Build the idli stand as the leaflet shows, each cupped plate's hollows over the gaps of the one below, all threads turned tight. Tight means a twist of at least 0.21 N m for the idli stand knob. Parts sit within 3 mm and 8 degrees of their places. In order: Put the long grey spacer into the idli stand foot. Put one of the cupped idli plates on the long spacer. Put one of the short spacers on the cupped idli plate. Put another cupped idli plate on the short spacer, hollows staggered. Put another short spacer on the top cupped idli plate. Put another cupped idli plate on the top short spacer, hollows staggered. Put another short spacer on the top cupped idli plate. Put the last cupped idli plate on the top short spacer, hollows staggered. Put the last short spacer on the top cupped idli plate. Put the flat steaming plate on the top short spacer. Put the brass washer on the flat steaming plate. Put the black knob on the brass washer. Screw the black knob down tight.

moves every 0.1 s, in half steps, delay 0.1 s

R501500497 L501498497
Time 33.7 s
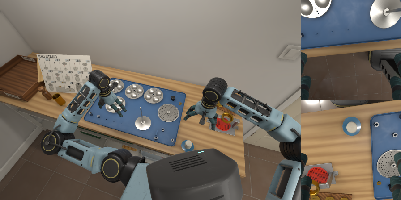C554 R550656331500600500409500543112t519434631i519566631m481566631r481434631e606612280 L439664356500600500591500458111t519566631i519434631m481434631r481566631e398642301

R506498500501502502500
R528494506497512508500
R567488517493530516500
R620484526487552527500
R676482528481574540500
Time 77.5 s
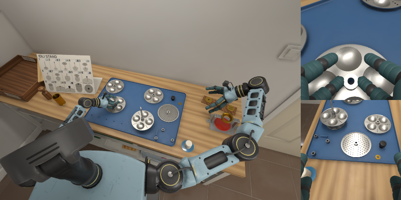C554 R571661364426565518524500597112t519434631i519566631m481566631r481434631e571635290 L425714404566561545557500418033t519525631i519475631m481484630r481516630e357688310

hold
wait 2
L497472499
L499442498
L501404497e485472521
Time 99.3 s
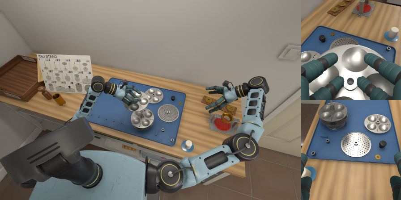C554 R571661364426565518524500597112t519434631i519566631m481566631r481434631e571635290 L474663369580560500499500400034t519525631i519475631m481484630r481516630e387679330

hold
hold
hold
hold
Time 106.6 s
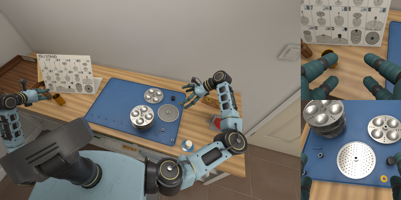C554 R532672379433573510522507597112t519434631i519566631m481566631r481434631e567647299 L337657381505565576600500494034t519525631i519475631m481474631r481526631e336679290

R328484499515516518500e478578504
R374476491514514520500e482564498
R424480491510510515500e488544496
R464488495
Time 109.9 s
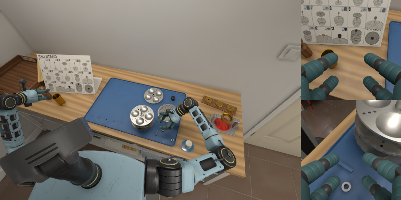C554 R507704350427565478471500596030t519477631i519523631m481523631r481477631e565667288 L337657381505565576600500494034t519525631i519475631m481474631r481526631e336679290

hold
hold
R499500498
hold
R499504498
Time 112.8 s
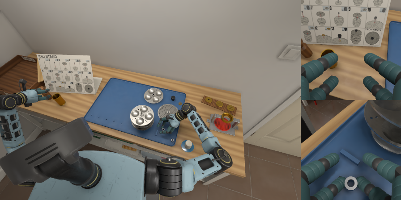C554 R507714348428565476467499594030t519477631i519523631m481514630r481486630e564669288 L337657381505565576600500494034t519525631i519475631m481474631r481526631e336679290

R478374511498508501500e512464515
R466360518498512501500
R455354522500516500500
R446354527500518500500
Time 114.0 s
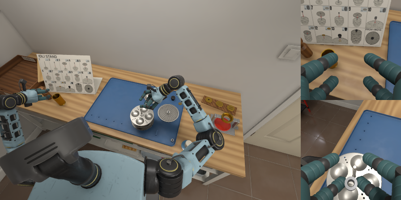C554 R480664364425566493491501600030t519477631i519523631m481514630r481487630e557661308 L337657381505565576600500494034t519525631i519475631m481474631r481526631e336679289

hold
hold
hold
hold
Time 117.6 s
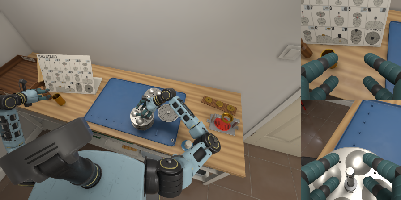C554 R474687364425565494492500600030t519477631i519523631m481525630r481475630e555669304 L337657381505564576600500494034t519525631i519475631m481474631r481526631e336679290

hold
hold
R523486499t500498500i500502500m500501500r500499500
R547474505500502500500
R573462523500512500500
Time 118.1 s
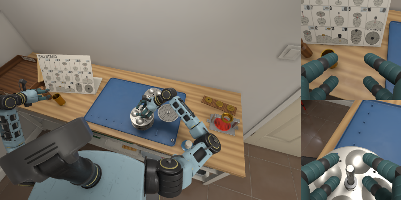C554 R475686364425565494492500600032t519476631i519524631m481524631r481475631e556669304 L337657381505565576600500494034t519525631i519475631m481474631r481526631e336679290

R585462542500524500500
R573478566500542500500
R550500584500556500500
R528518594502566499500
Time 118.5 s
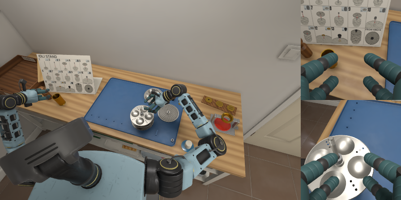C554 R489681374425565509513501599034t519475631i519525631m481525631r481475631e560665301 L337657381505564576600500494034t519525631i519475631m481474631r481526631e336679290

R515530599502570499500
R508536598502572499500
R508540598502572499500
R507544596502574499500
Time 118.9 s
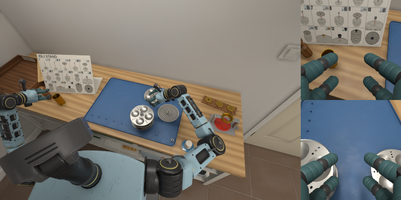C554 R491687391435566537550501587034t519475631i519525631m481525631r481475631e558667302 L337657381505564576600500494034t519525631i519475631m481474631r481526631e336679290

R507546594502574499500
R506548592503572501500
R505550590503572501500
R505550588502572499500
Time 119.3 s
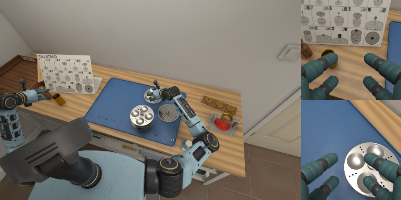C554 R493694406452566558577501563034t519475631i519525631m481525631r481475631e554669306 L337657381505565576600500494034t519525631i519475631m481474631r481526631e336679290

R504550587502570499500
R503542574504560499500
R501534558504548499500
R500520534504532499500e461508522
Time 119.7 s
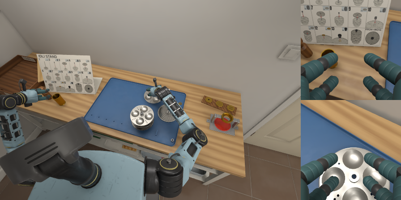C554 R495702420476566571595501531034t519475631i519525631m481525631r481475631e544673312 L337657381505565576600500494034t519525631i519475631m481474631r481526631e336679290

hold
hold
hold
hold
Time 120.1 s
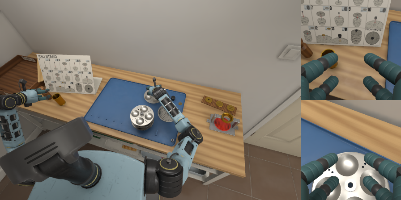C554 R495704424484566574598500521034t519475631i519525631m481525631r481475631e540674315 L337657381505564576600500494034t519525631i519475631m481474631r481526631e336679289

hold
R499522498
R499544498
R499554498
R501550497
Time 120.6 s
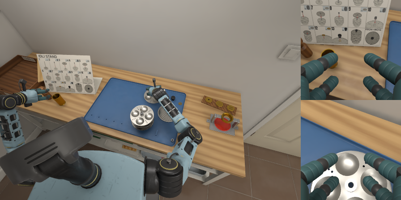C554 R495708424484566574598500521034t519475631i519525631m481525631r481475631e538676315 L337657381505564576600500494034t519525631i519475631m481474631r481526631e336679289

R501534497
hold
hold
hold
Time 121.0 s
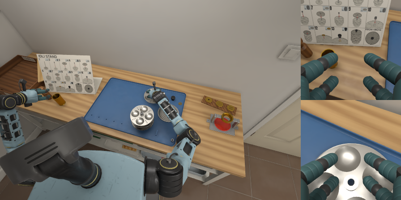C554 R495714424484566574598500521034t519475631i519525631m481525631r481475631e537678314 L337657381505565576600500494034t519525631i519475631m481474631r481526631e336679289

hold
R503498497
R503496497
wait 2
R501498497
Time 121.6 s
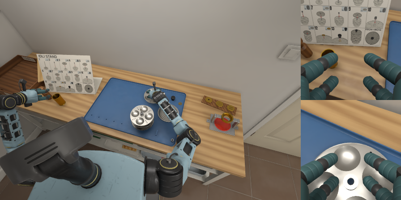C554 R495714423484566574598500521034t519475631i519525631m481525631r481475631e538678314 L337657381505564576600500494034t519525631i519475631m481474631r481526631e336679289

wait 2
Rm500492502r500509502
Rm500484497r500516497
Rm500484496r500517496
Rm500482494r500518494
Rm500483493r500517493
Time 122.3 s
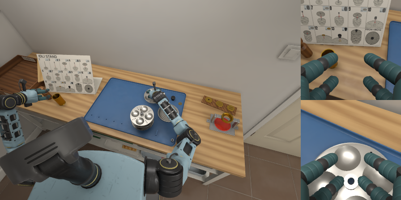C554 R495714423484566574598500521034t519475631i519525631m481517631r481484631e538678314 L337657381505565576600500494034t519525631i519475631m481474631r481526631e336679289

Rm500483493r500517493
hold
hold
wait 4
R501496497
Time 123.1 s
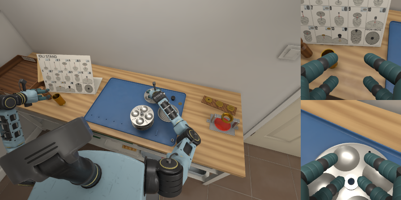C554 R495714423484566574598500521034t519475631i519525631m481516631r481484631e538678314 L337657381505565576600500494034t519525631i519475631m481474631r481526631e336679289

hold
hold
hold
R501478497500490500500
R501452497500480500500
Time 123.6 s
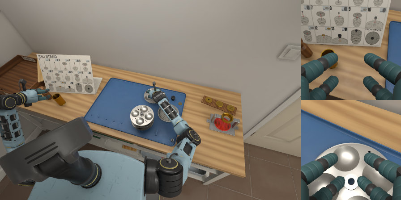C554 R495713423484566574598500521034t519475631i519525631m481516631r481484631e538677314 L337657381505565576600500494034t519525631i519475631m481474631r481526631e336679289

R501418497500466500500
R503394497500454500500
R500372496501444502500e532434522
R499360492501438502500
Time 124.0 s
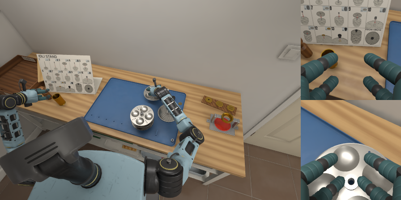C554 R495703423473566570593500536034t519475631i519525631m481516631r481484631e542673315 L337657381505564576600500494034t519525631i519475631m481474631r481526631e336679289

R496360480501432502500
R491368465501430502500
R485384446501428502500
R479402431501426502500
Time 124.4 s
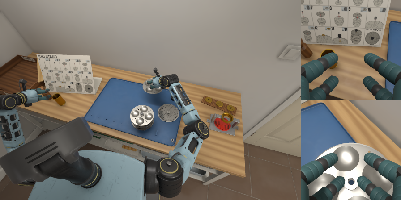C554 R493681421450566556574500567034t519475631i519525631m481516631r481484631e545662319 L337657381505564576600500494034t519525631i519475631m481474631r481526631e336679289

R475420415501426502500
R472436401501426502500
R466452386500428500500
R464466375498428501500
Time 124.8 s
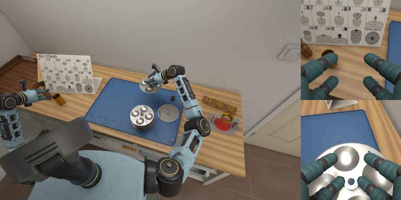C554 R488666405430565528537499593034t519475631i519525631m481516631r481485631e546657320 L337657381505565576600500494034t519525631i519475631m481474631r481526631e336679289

R462482365498430501500
R461492361498430501500
R461498361498434501500e508514488
R463502368498438501500
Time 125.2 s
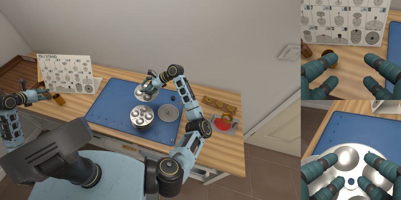C554 R482663386424566503503499600034t519475631i519525631m481516631r481485631e547659319 L337657381505565576600500494034t519525631i519475631m481474631r481526631e336679289

R470502389498448501500
R476502413498460501500
R487502445498474501500
hold
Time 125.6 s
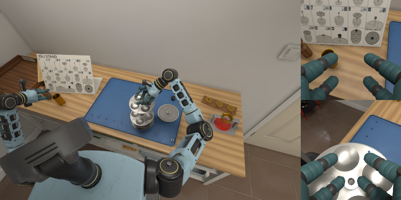C554 R476663366427565479471499596034t519475631i519525631m481516631r481485631e548661317 L337657381505565576600500494034t519525631i519475631m481474631r481526631e336679289

hold
hold
hold
hold
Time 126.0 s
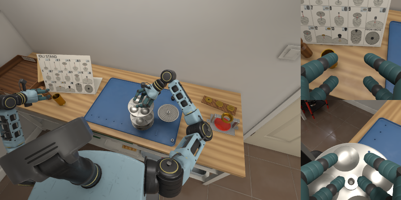C554 R475663364428565475467500595034t519475631i519525631m481516631r481485631e548662317 L337657381505565576600500494034t519525631i519475631m481474631r481526631e336679289

R501498497
R499502496
R499510496
R499518496
R499522496
R501528497
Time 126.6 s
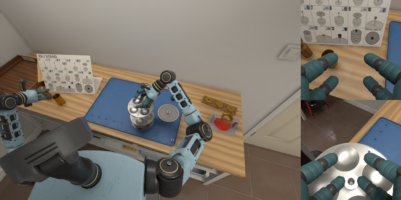C554 R475665363428565475467500595034t519475631i519525631m481516631r481485631e548662317 L337657381505565576600500494034t519525631i519475631m481474631r481526631e336679289

R501538497500502500500
R501550497
R501562497500504500500
R501562497
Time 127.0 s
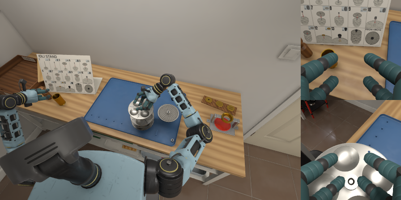C554 R475671363428565475468500595034t519475631i519525631m481516631r481485631e548665315 L337657381505565576600500494034t519525631i519475631m481474631r481526631e336679289

R503554497
R503536497
hold
R501506497
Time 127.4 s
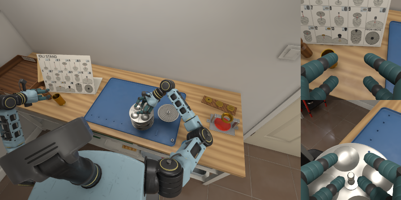C554 R475681363428565476469500595034t519475631i519525631m481516631r481485631e549669312 L337657381505565576600500494034t519525631i519475631m481474631r481526631e336679289

hold
hold
hold
Rm500511500r500489500
Rm500510499r500491499
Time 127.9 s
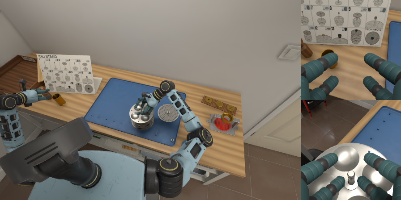C554 R475681363428565476469500595034t519475631i519525631m481516631r481485631e549669312 L337657381505565576600500494034t519525631i519475631m481474631r481526631e336679289

Rr500492498
R501500497m500508500r500491500
Rm500503501r500496501
Rm500500501r500498502
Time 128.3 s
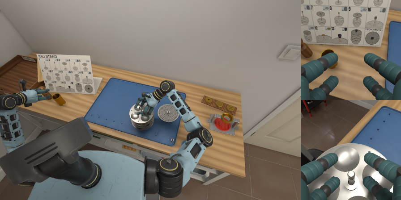C554 R475681363428565476469500595034t519475631i519525631m481526630r481476629e549669312 L337657381505564576600500494034t519525631i519475631m481474631r481526631e336679289

Rr500501501
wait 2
R521486505t500502500i500497500m500498500r500502500
R545474510t500508498i500489497m500490498r500510498
R578466508501504497500t500503499i500495499m500496499r500504499
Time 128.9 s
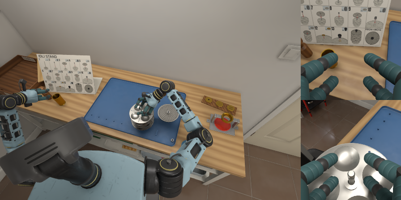C554 R475681363428565476469500595033t519476631i519525631m481526631r481474631e549669312 L337657381505564576600500494034t519525631i519475631m481474631r481526631e336679289

R602470497503508497500t500499500i500501500m500499500r500501500
R612496467503514492500
R606524437503518490500m500502501r500498501e585478398
R596552415502522489500
